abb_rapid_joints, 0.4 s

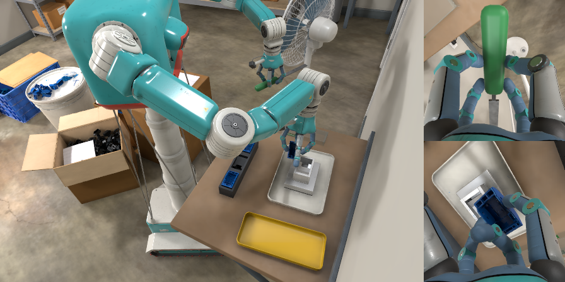R joints 53 38 -53 80 61 -104 -33, 480 -273 133, -14 -21 -97, 20 95 -24, 71, tips 0 -102 103, 23 0 125, 0 -17 79, -22 0 125. L joints 62 30 -70 89 -112 85 -126, 448 100 124, 0 -1 -100, -96 26 -1, 33, tips 0 23 122, 24 0 122, 0 -24 122, -23 0 122. Torso joints 612. Base. Camera 308 -868 813, -9 69 -72, 99 3 -10
T_ROB_R: MoveAbsJ [53.1,37.8,-53.3,80.0,60.8,-104.2,-32.6], vmax, fine, tool0;
T_ROB_R: g_MoveTo 71.3;
T_ROB_R: Set_thumb [0.0,-102.0,102.5];
T_ROB_R: Set_index [23.0,0.0,125.3];
T_ROB_R: Set_middle [0.0,-17.2,79.0];
T_ROB_R: Set_ring [-21.8,0.0,125.3];
T_ROB_L: MoveAbsJ [62.4,29.8,-70.2,88.8,-111.7,84.5,-126.3], vmax, fine, tool0;
T_ROB_L: g_MoveTo 33.1;
T_ROB_L: Set_thumb [0.0,22.6,122.1];
T_ROB_L: Set_index [23.6,0.0,122.1];
T_ROB_L: Set_middle [0.0,-23.9,122.2];
T_ROB_L: Set_ring [-23.2,0.0,122.0];
Set_torso [612.0];
Set_base [0.0,0.0,0.0];

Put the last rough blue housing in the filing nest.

T_ROB_R: MoveAbsJ [65.3,24.1,-62.6,54.2,56.7,-106.2,-27.9], vmax, fine, tool0;
T_ROB_R: g_MoveTo 71.6;
T_ROB_R: Set_thumb [0.0,-102.5,102.0];
T_ROB_R: Set_index [10.2,0.0,120.8];
T_ROB_R: Set_middle [0.0,-17.3,79.6];
T_ROB_R: Set_ring [-8.8,0.0,120.9];
T_ROB_L: MoveAbsJ [62.4,29.7,-70.3,88.7,-111.7,84.5,-126.2], vmax, fine, tool0;
T_ROB_L: g_MoveTo 18.2;
T_ROB_L: Set_thumb [1.0,-1.5,109.0];
T_ROB_L: Set_index [-13.4,-3.0,95.1];
T_ROB_L: Set_middle [4.0,13.1,96.2];
T_ROB_L: Set_ring [11.8,-3.0,98.0];
Set_torso [612.9];
